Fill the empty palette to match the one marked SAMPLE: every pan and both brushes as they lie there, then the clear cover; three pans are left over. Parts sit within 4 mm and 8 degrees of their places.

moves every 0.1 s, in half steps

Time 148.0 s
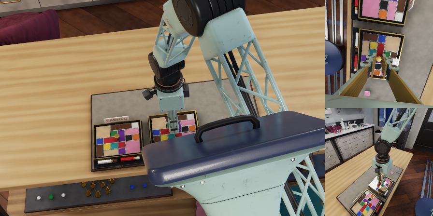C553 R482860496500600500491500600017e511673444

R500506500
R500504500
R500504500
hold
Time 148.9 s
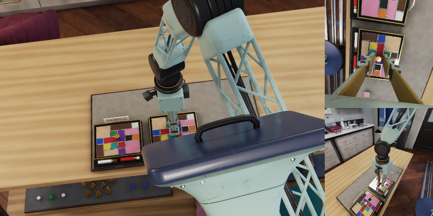C553 R482861496500600500491500600028e510674445

R500498498
R500490500
R500476500500500500522
R500456500
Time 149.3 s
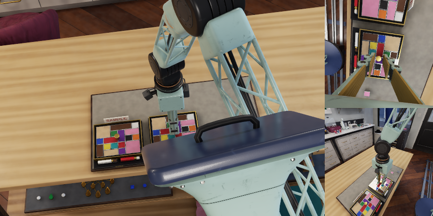C553 R482860496500600500491500600028e511672444

R502438498
R506422491
R509412483
R512410478
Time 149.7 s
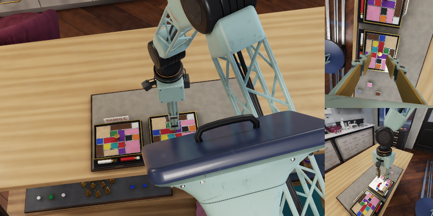C553 R483844494499600501491499600050e516662435

R512416478
R509434483
R506454487
R503476494
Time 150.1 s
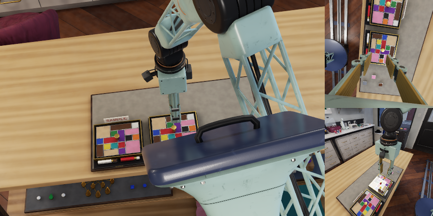C553 R485830491499600501491499600050e521652426

hold
hold
hold
hold
